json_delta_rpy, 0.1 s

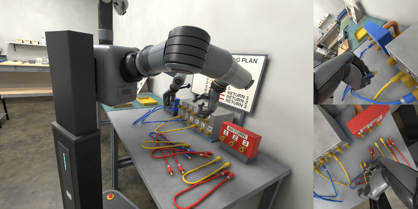R 303 -371 1056, 10 86 -49, -7 -49 -87, 48, tips 17 14 123, 26 79 124, 6 79 125, -13 40 67. L 501 -94 947, -9 -8 -99, -37 -92 11, 9, tips 15 -32 123, 24 -58 125, 6 -57 125, -14 -42 57. Base. Camera -397 -628 1279, 77 56 -30, 60 -80 8

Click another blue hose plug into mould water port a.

{"left": {"position": {"x": 3.3, "y": -1.5, "z": -0.6}, "rotation": {"roll": 0.0, "pitch": -0.2, "yaw": 0.0}, "grip": 0.00}}
